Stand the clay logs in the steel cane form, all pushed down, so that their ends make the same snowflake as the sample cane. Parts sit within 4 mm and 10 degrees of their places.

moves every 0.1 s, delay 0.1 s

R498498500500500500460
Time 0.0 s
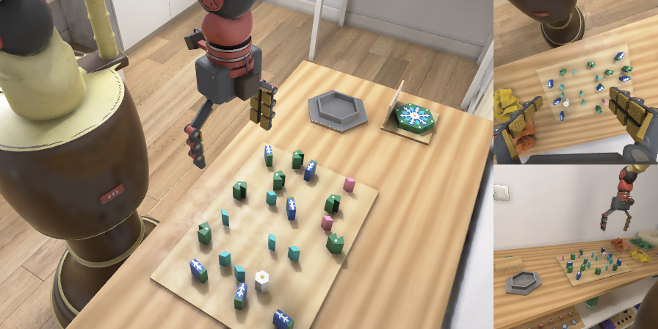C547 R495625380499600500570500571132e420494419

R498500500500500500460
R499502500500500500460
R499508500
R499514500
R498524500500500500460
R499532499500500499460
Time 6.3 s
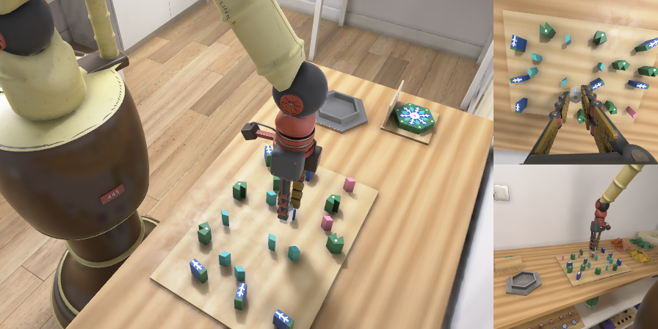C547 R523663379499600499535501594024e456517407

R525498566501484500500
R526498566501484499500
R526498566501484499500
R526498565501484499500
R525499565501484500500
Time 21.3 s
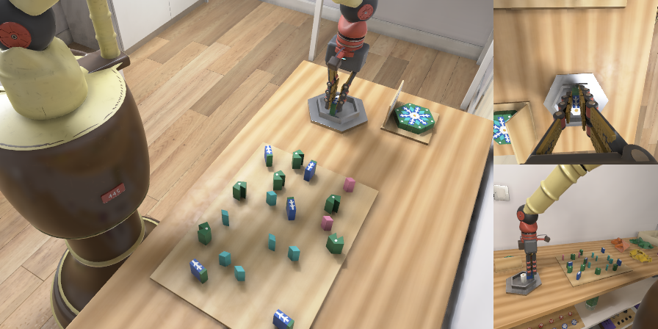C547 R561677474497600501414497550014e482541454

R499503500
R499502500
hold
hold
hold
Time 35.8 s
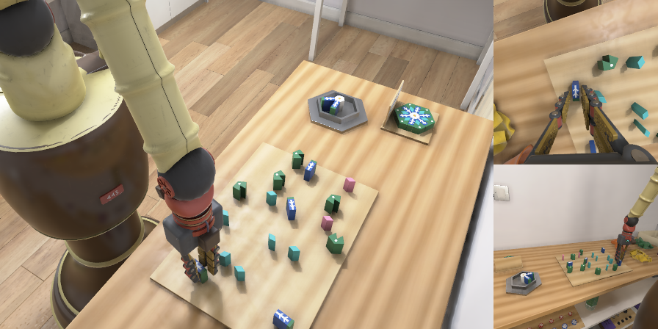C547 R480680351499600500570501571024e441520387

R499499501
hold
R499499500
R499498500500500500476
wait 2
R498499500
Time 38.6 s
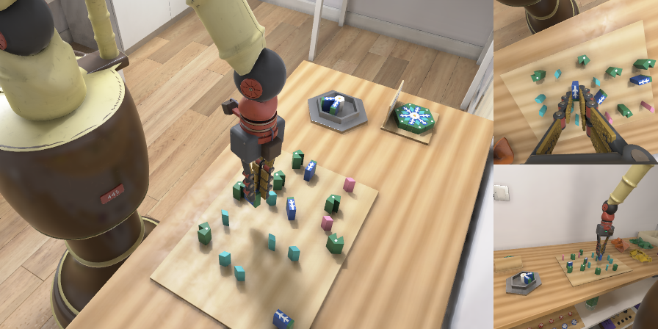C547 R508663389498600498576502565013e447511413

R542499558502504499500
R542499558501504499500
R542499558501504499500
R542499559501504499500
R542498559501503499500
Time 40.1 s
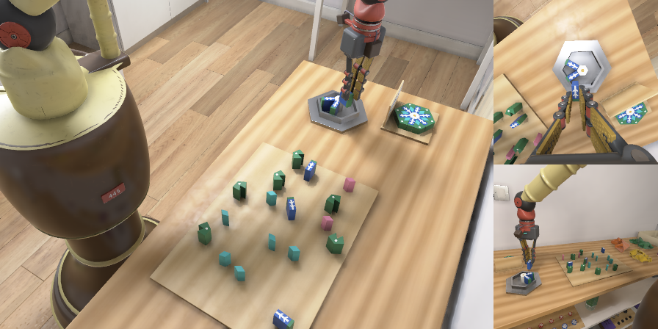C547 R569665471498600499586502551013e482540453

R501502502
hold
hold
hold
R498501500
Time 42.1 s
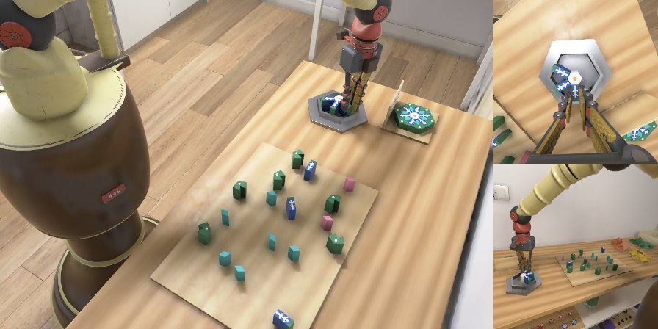C547 R571679474498600499587502550013e486549455

hold
R498498500
hold
hold
R498498500500500500510
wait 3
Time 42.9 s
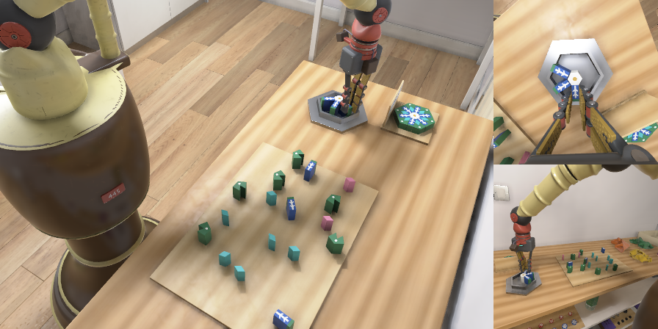C547 R571680474499600499587502550013e487549455

hold
hold
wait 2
R499492500
R499485499
R498475498
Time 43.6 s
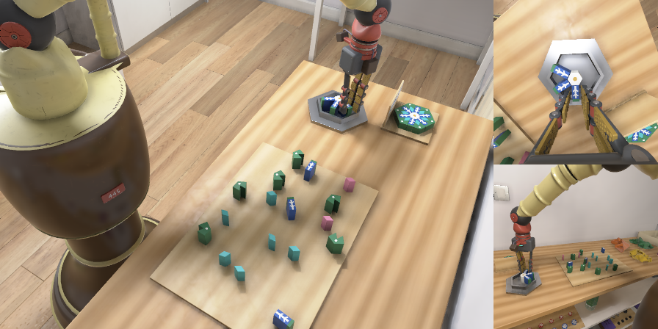C547 R571679474498600499587502550024e487549455

R496471494500499500500
R493474484
R489482471500498501500
R484491455500497501500
R481495443500496500500
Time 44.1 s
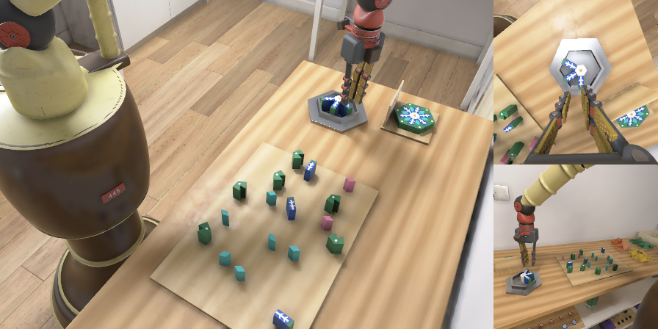C547 R569668468498600499586502551024e482540451

R477499435500495500500
R477498434500495500500
R476498434500495500500
R476498434499496500500
R476498433499496500500
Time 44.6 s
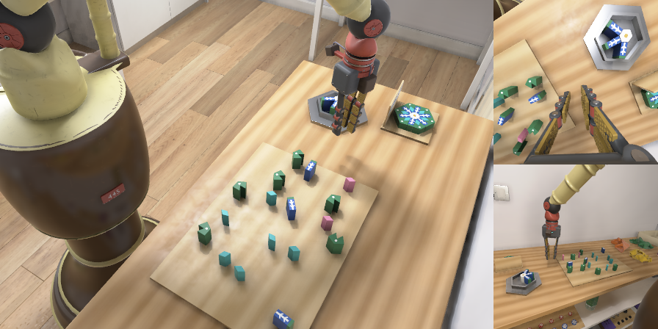C547 R558668437499600500581501558024e476532435

R476498433499495500500
R477498433499495500500
R476499434499495501500
R477498434499495501500
R477499433499495500500
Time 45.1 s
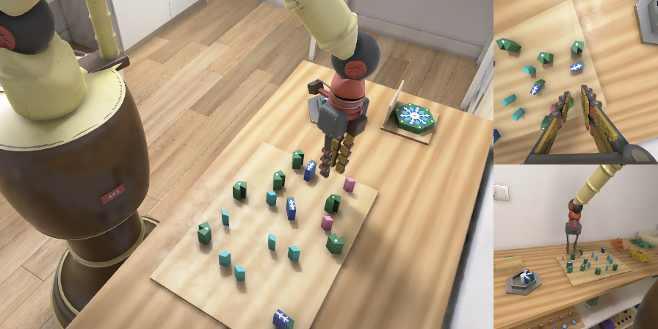C547 R547668403499600500576501564024e470527418

R477498433499496500500
R476498433499496500500
R476498433499495500500
R477498433499495500500
R477498433500495500500
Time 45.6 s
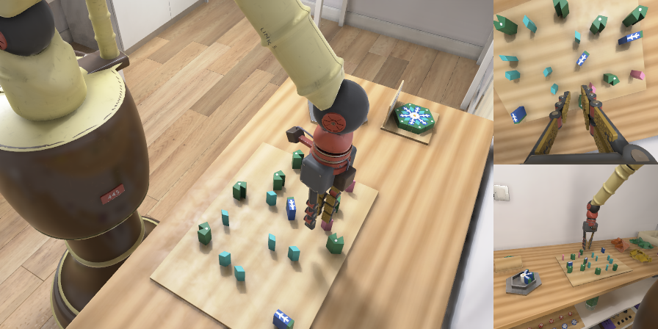C547 R535668370499600500571500571024e464527401

R477499434499495500500
R477501435499496500500
R478504439499496500500
R481508448499496500500
R485512461
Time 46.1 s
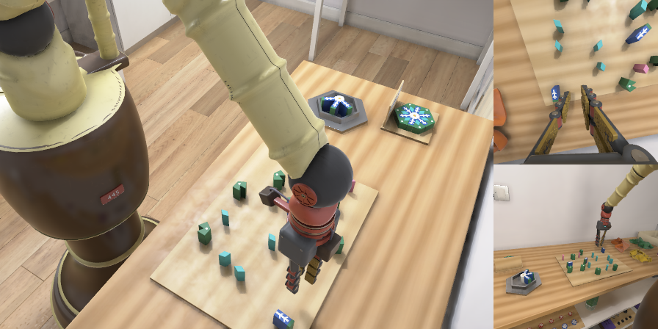C547 R524669337500600501565499576024e459531384

R492511477
R496508490499499500500
Re507506493
hold
R499498500
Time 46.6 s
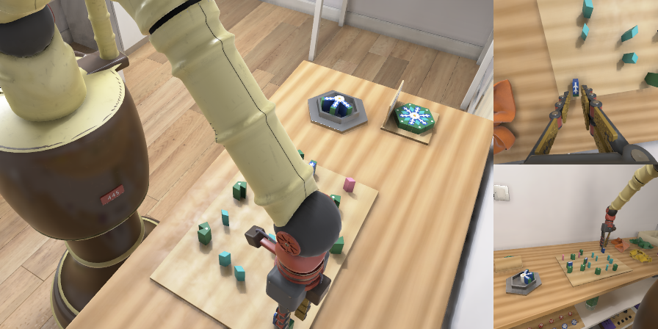C547 R520674326499600501562500578024e459536377

hold
hold
R499501500
R499504501499501500500
R499508501
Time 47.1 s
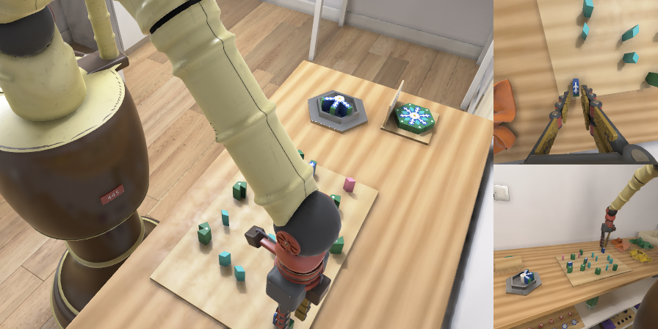C547 R520675326500600500563500578024e459536377

R499510501
R498510500
R498508500
hold
hold
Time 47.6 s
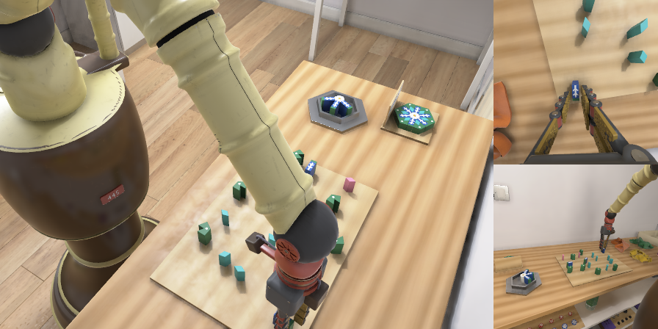C547 R520680326499600500563501578024e460539376

R499498500
hold
hold
R499498500500500500476
hold
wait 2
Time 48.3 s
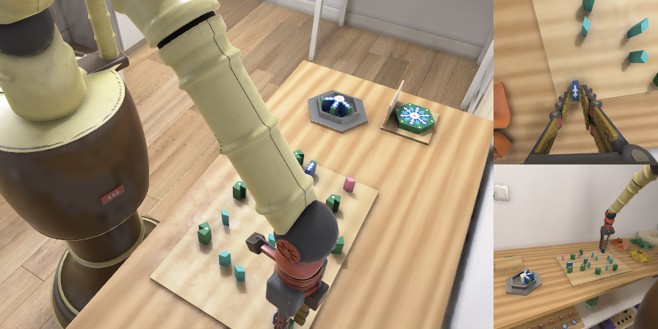C547 R521680326499600500563501578024e460539376

hold
hold
hold
hold
hold
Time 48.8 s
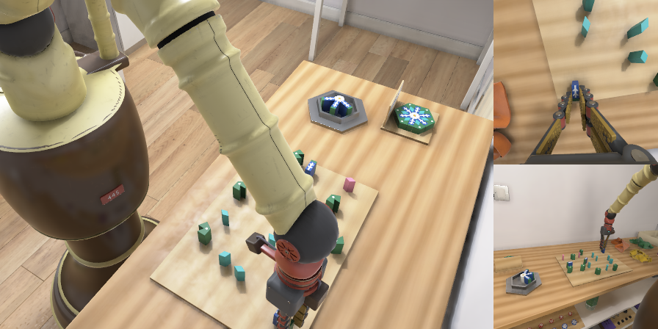C547 R521680326499600500563501578014e460539376

hold
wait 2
R498492501
R499485503
R503474511500498500500
R506467522501497500500
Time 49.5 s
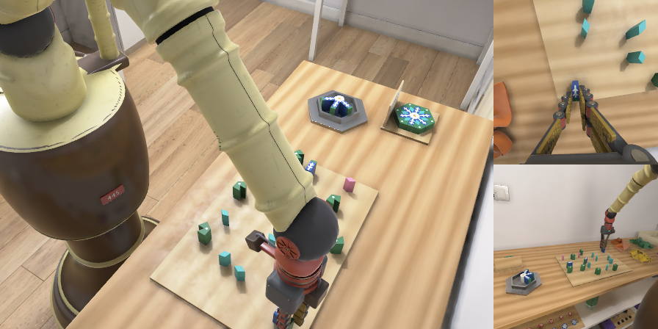C547 R520678326499600500563501578013e460537377

R512466537500495500500
R516472550500494500500
R520482561501493500500
R522491565501492500500
R522497566501492500500
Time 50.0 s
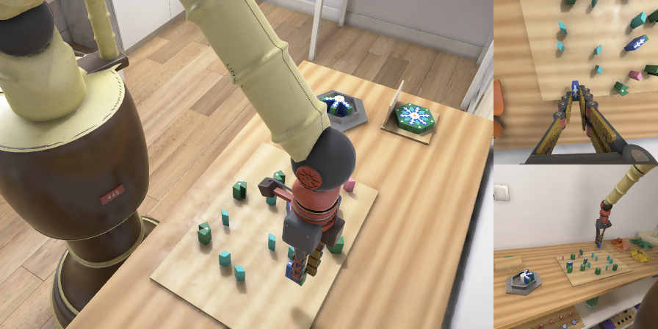C547 R527664346500600499556501583013e459527390

R522498566501491500500
R522498566501491500500
R522498566501492500500
R521498567501492500500
R522498567501492500500
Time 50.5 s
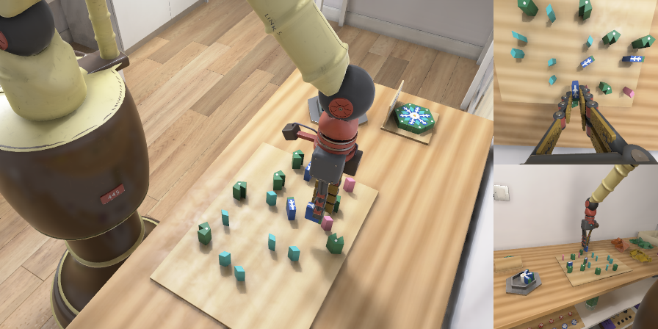C547 R539664379499600499543502590013e465525407

R522498566501492499500
R522499566501492499500
R522498566501491499500
R522498566501491500500
R522498566501492500500
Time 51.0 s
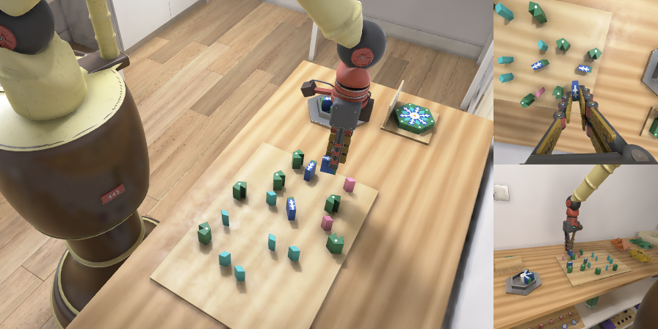C547 R551664412499600499530502595013e471526423

R523497566501492500500
R522498567501492499500
R522498566501492499500
R521498566501492499500
R521498565501491500500
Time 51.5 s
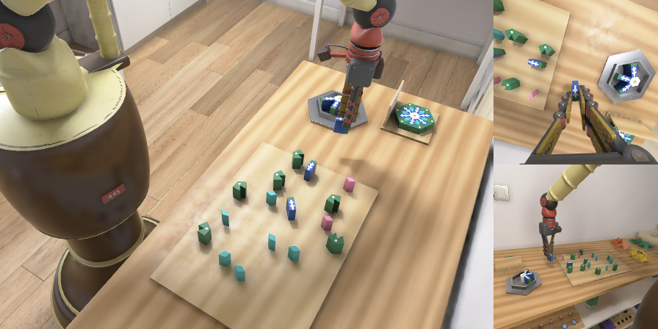C547 R563664446499600499516502599013e478532440

R521499564501491499500
R520501561501492499500
R517503551501494499500
R512505538501495499500
R506506522
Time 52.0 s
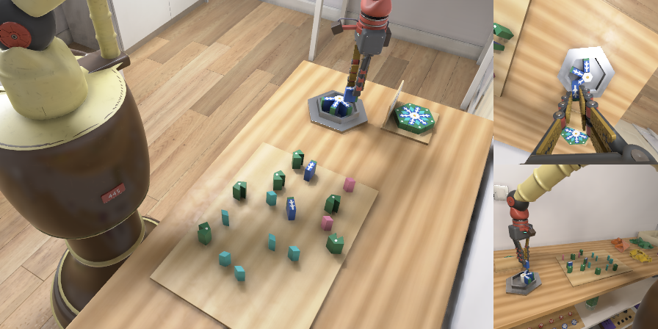C547 R574665477499600499502501600013e484544456

R502504510
hold
R499498500500500500500
hold
hold
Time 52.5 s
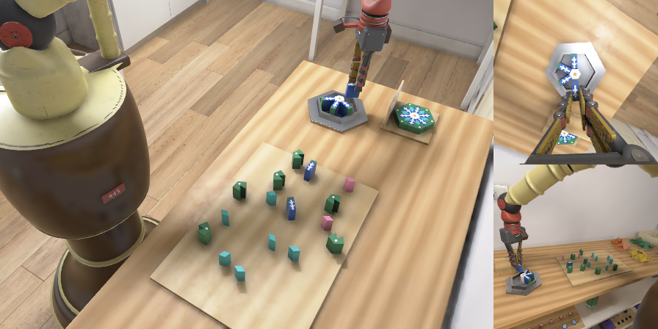C547 R576667482500600499500501600013e486547459

R499501501
R499503500
R498504500
R498505500
R498506500
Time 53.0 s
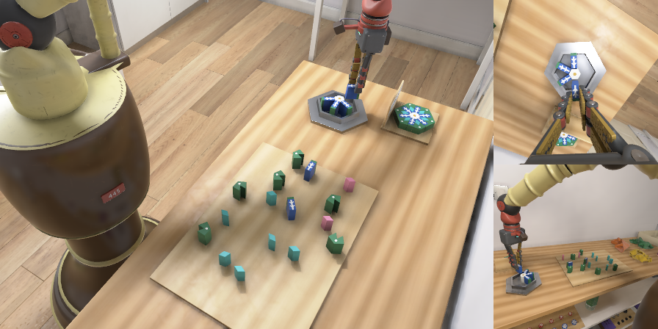C547 R577669483499600499500501600013e487549459

R497507499
R497507499
R497507499
R498507499
R498507499
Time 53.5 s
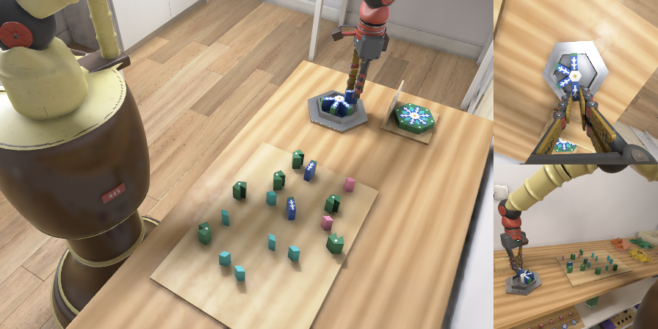C547 R576674483499600499500501600013e487551459

R498507500
R498507500
R498506500
R499505500
R499503500
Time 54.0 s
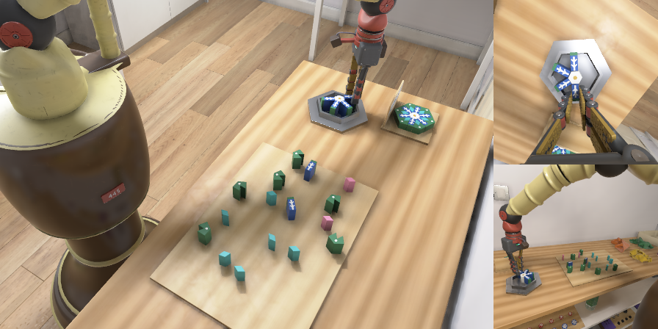C547 R576678482499600499500501600013e489553459

R499502500
hold
hold
R498499500500500499510
hold
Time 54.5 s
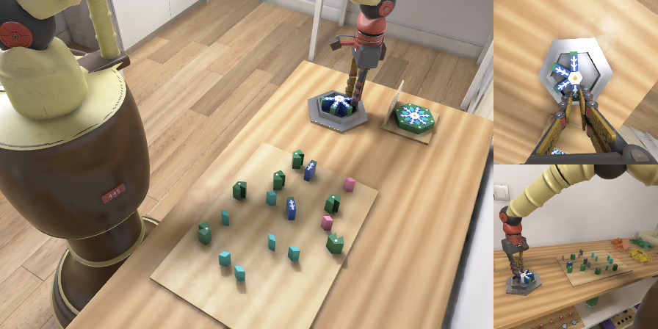C547 R576680482499600499500501600013e489555459

hold
hold
hold
hold
hold
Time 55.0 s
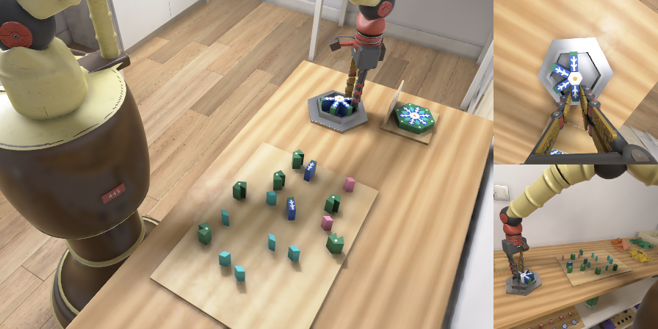C547 R576680482500600499500501600023e489554460

hold
hold
hold
R499492500
R499485499
R498475498
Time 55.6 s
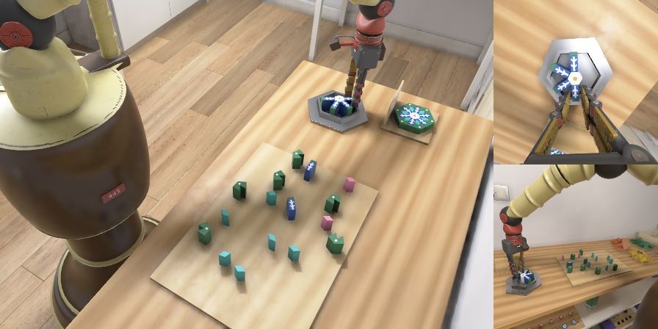C547 R576680482500600499500501600024e489554459

R495472495500498500500
R490474486500493500500
R484481474500488501500
R476490460500481501500
R471495449500476500500
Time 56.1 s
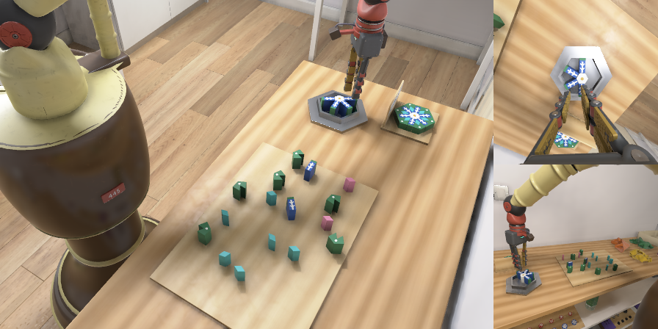C547 R574669479500600499494501600024e484544456

R466499442500473500500
R465498440500471500500
R465498440499471501500
R465499441499471501500
R466501442499471501500
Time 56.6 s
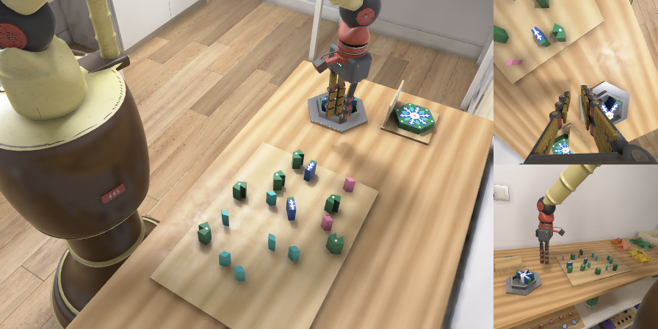C547 R557668449500600501447500585024e475531441

R467504444499473501500
R472509453499478500500
R479512465499483500500
R487511480499489501500
R494507491
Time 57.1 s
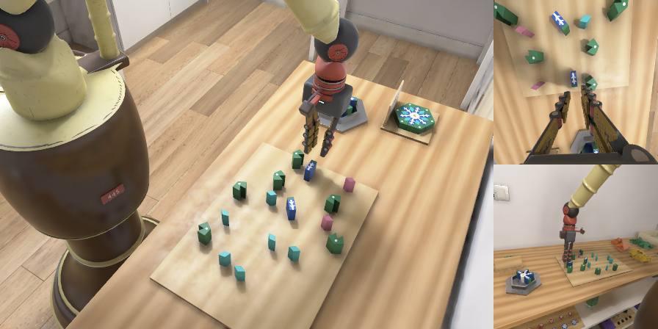C547 R542672424500600501417499556024e469526428

R497503497499499500500
Re508502499
R499498500
R499498500500500500500
hold
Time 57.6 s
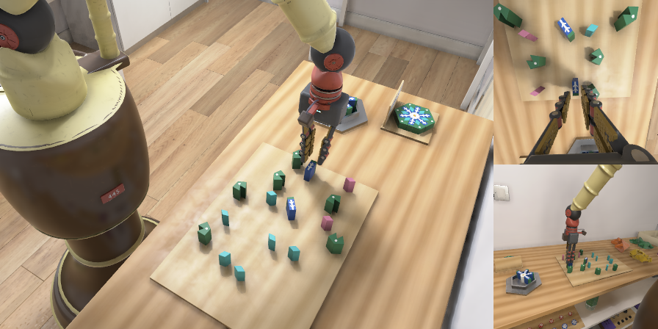C547 R541674422499600500415499552024e470526427

hold
R498501500
R497503499
R497508498
R498510499
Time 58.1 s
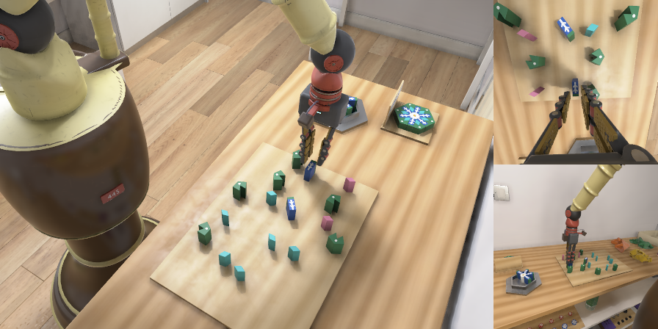C547 R541675422499600500415499552024e471527427

R499511500
R499507500
R499503500
R498500500
hold
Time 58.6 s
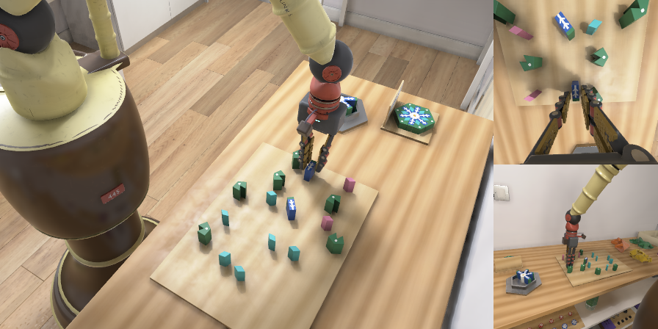C547 R541680421499600500415499552024e473530427

hold
hold
R499498500500499500476
hold
hold
hold
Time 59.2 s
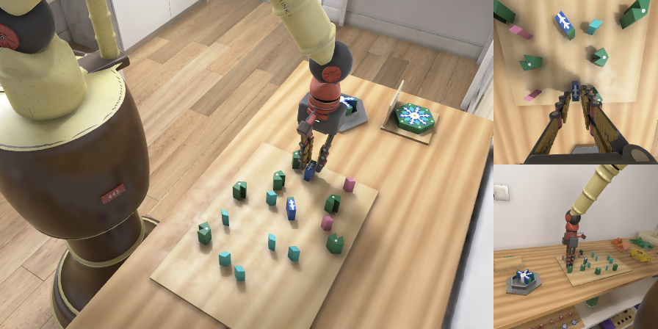C547 R541680421499600500414499552024e473530427

hold
hold
hold
hold
hold
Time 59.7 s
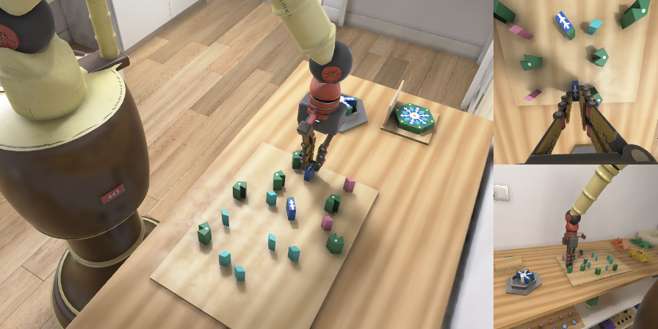C547 R541680421499600500414499551014e473530427

hold
hold
hold
R499492501
R499485503
